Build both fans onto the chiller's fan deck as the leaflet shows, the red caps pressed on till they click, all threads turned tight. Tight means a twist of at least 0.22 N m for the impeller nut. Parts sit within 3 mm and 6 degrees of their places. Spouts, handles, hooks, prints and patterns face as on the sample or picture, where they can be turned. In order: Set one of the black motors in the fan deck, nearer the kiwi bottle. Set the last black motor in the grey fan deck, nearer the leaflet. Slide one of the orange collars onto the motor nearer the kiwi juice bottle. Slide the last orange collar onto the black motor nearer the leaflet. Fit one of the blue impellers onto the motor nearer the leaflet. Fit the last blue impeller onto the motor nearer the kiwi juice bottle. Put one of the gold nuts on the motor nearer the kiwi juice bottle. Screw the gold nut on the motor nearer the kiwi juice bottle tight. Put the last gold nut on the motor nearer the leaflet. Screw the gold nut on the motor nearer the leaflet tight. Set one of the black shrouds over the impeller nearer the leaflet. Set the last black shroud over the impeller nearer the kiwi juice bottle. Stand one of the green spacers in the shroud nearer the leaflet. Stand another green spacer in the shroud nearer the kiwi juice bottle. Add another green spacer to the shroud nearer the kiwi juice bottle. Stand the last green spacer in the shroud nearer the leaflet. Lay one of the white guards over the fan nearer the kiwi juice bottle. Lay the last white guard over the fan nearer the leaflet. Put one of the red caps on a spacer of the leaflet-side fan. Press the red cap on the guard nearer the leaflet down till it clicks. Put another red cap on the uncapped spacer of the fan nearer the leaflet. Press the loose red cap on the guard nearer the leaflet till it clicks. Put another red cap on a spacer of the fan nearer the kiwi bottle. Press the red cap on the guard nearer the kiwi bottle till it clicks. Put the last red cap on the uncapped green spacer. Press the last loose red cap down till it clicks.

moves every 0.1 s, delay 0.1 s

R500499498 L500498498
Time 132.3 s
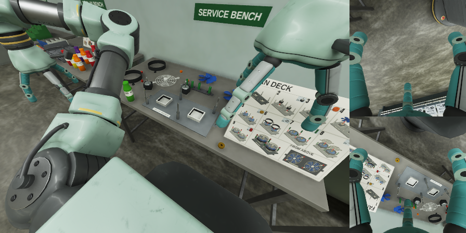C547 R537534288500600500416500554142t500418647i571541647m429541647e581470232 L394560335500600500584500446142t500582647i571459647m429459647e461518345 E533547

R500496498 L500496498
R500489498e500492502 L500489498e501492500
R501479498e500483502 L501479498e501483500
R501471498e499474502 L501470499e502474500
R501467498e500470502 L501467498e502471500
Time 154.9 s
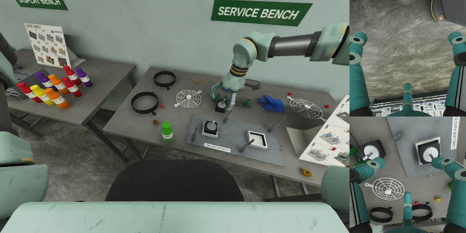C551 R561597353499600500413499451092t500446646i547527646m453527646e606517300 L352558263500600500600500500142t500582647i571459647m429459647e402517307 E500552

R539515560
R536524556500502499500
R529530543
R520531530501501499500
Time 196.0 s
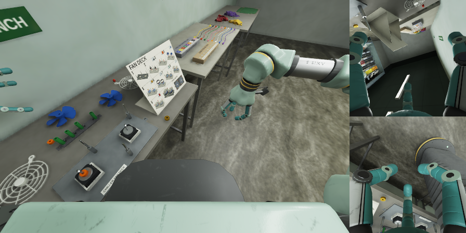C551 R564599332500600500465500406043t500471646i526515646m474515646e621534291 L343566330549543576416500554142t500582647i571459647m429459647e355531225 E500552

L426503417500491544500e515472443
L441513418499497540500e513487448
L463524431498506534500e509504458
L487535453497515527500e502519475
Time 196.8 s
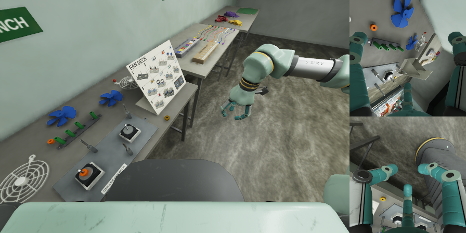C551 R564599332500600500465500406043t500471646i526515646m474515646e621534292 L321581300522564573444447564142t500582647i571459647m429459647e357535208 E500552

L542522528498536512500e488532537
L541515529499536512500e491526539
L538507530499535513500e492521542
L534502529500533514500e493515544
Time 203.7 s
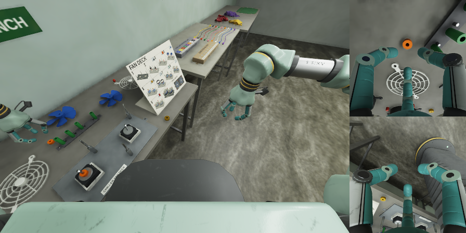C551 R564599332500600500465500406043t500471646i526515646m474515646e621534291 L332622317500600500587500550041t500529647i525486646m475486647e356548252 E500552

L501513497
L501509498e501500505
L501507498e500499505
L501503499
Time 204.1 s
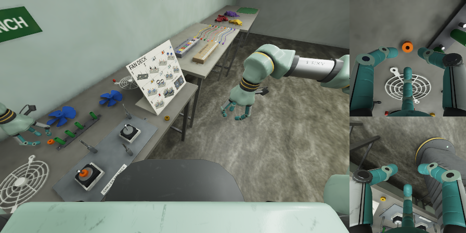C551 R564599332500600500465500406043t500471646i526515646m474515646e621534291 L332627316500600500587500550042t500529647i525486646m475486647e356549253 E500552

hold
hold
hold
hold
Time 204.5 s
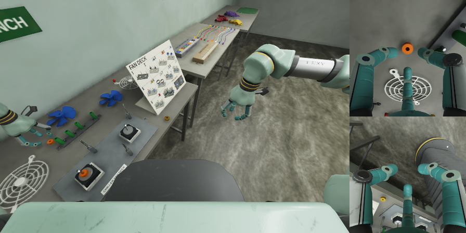C551 R564599332500600500465500406043t500471646i526515646m474515646e621534291 L332628317500600500587500550042t500529647i525486646m475486647e356548253 E500552

L501505499
L501513499
L501523499
L501529499t500496500i497502500m504502500
L501527498t500488500i490506500m510506500
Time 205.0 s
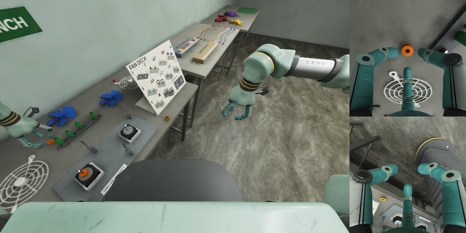C551 R564599332500600500465500406043t500471646i526515646m474515646e621534291 L332631317500600500587500550042t500529647i525486646m475486647e356549254 E500552

L501520498t500491500i492504500m508505500
L501511498t500496498i495503498m505503498
Lt500497500i498501500m503502500
Lt500497499i497502499m504502499
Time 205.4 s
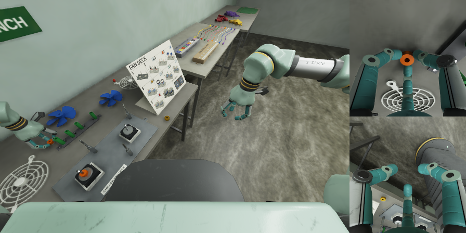C551 R564599332500600500465500406043t500471646i526515646m474515646e621534291 L332639316500600500587500550024t500520646i517490646m483490646e357551256 E500552

Lt500493498i492504497m508505497
Lt500490495i486508493m513508493
Lt500489496i486508493m514508493
Lt500490496
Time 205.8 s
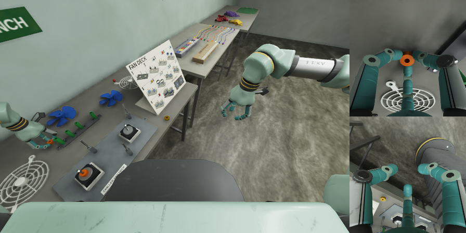C551 R564599332500600500465500406043t500471646i526515646m474515646e621534291 L332639317500600500587500550020t500518646i516491646m484491646e357552257 E500552

hold
L501497499
L501487499
L502473499
L508454500
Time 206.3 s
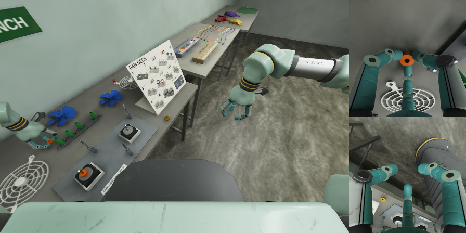C551 R564599332500600500465500406043t500471646i526515646m474515646e621534291 L332639317500600500587500550020t500517646i516491646m484491646e357551257 E500552

L518443500
L535443502
L552451504
L565462506
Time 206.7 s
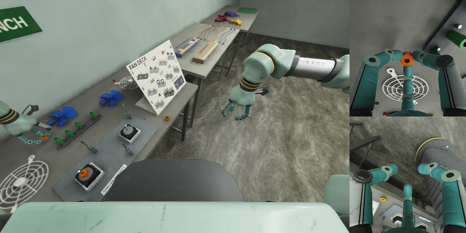C551 R564599332500600500465500406043t500471646i526515646m474515646e622534291 L336625317500600500587500550020t500517646i516491646m485491646e355548251 E500552

L572470507
L575476507
L577480507e504491514
L579483506m513506493e506488522
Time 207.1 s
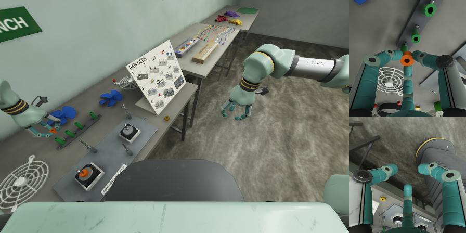C551 R564599332500600500465500406043t500471646i526515646m474515646e621534291 L359614320500600500587500550020t500517646i516491646m485491646e355546250 E500552

L579485506e507487527
L579487506e510488534
L579488507e512489538
L579489507e515491543
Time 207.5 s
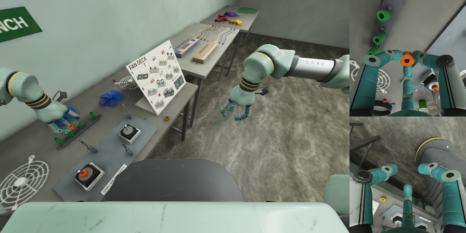C551 R564599332500600500465500406043t500471646i526515646m474515646e621534291 L383609322500600500587500550020t500517646i516491646m485491646e357542259 E500552

L580491507e519492548
L580492506e522492550
L580493506e528493555
L579493507e532494556
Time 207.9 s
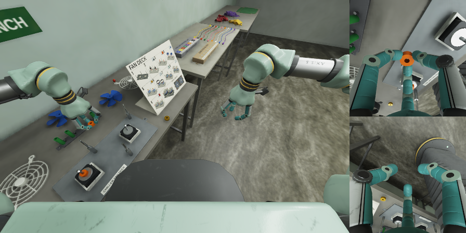C551 R564599332500600500465500406043t500471646i526515646m474515646e621534291 L407607325499600500587501550020t500517646i516491646m485491646e364539273 E500552

L577494507e536495556
L568495506e536495550
L556496504
L536497502
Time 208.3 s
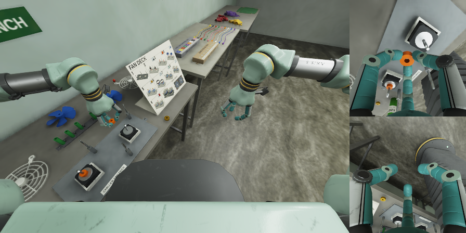C551 R563599332500600500465500406043t500471646i526515646m474515646e621534291 L428606327499600500587501550020t500517646i516491646m485491646e371538286 E500552

L519498500
hold
hold
Li486507493m513505494
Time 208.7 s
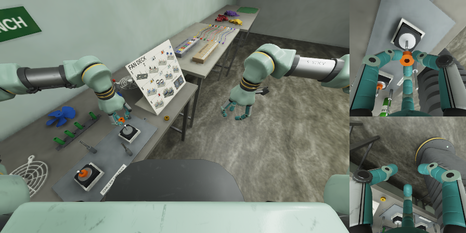C551 R563599331500600500465500406043t500471646i526515646m474515646e621533291 L437605328500600500587500550020t500517646i516491646m485491646e376537292 E500552

hold
hold
hold
L499499499
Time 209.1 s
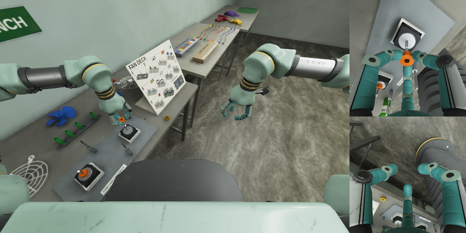C551 R563599332500600500465500406043t500471646i526515646m474515646e621533291 L437605328500600500587500550020t500517646i516491646m485491646e377537292 E500552

hold
hold
L499499499
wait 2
L500501499
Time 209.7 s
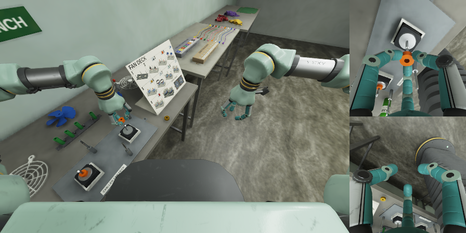C551 R563599332500600500465500406043t500471646i526515646m474515646e621533291 L437605328500600500587500550020t500517646i516491646m485491646e377537292 E500552

L500503499
L500505498
L500506498
L500506498
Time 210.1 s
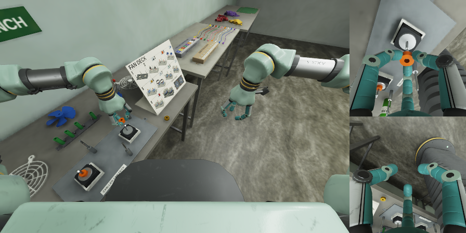C551 R563599332500600500465500406043t500471646i526515646m474515646e621533291 L437607328500600500587500550020t500517646i516491646m485491646e377538292 E500552

L500507499
L500507499
L500507499
L500507499
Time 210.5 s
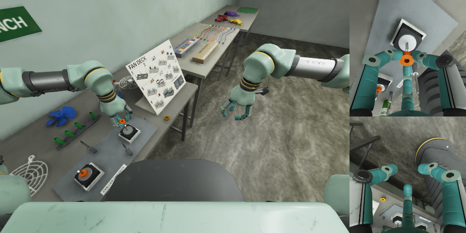C551 R563599332500600500465500406043t500471646i526515646m474515646e621533291 L437609328500600500587500550020t500517646i516491646m485491646e377539292 E500552

L500507499
L500507498
L500507498
L500507498
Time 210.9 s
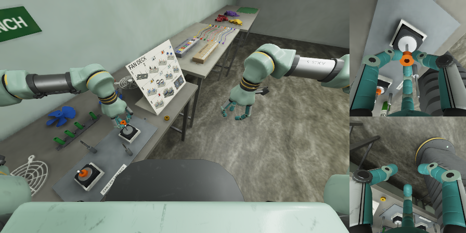C551 R563599332500600500465500406043t500471646i526515646m474515646e621533291 L437612328500600500587500550020t500517646i516491646m485491646e377541293 E500552

L500507499
L500505499
L500503499
hold
